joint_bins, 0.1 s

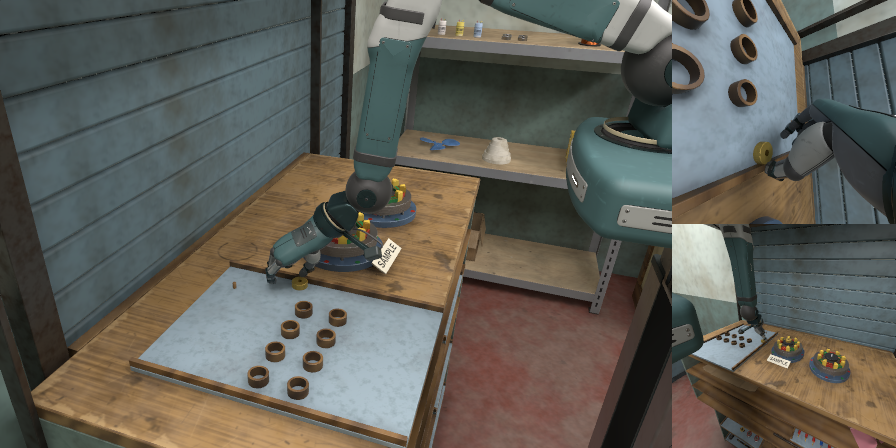R joints -9 63 111 -38 -41, 590 70 31, 30 -36 -88, 76 65 0, 28, tips 14 17 124, 15 77 126, 6 43 74. Torso joints 784. Base. Camera 270 846 571, 25 -85 -46, -95 -30 3

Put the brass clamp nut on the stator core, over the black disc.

129 123 131 131 137 87 128 128 128 128 128 128 128 128 128 128 128 128 128
